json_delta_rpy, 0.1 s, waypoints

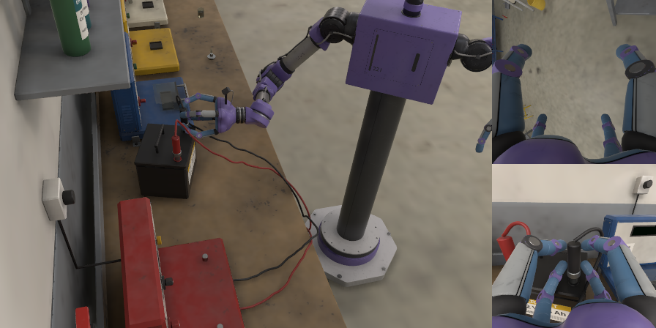R 571 -642 244, 45 -89 3, -63 -34 -70, 47, tips 0 -33 179, 33 0 179, 0 33 179, -34 0 179. L 474 416 384, 55 20 -81, 10 -98 -18, 195, tips 0 110 179, 110 0 179, 0 -110 179, -110 0 179. Camera 1775 34 1355, -67 -24 -70, -37 93 3

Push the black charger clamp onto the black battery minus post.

{"right": {"position": {"x": -3.6, "y": 7.8, "z": 1.1}, "rotation": {"roll": -0.4, "pitch": 0.6, "yaw": 0.0}, "grip": 0.26, "thumb": {"thumb_x": 0.0, "thumb_y": 0.3, "thumb_z": 0.8}, "index": {"index_x": 1.4, "index_y": 0.3, "index_z": 0.2}, "middle": {"middle_x": -1.6, "middle_y": 2.9, "middle_z": 0.8}, "ring": {"ring_x": 0.1, "ring_y": 0.2, "ring_z": 0.3}}, "left": {"position": {"x": 0.1, "y": 0.0, "z": 0.0}}}
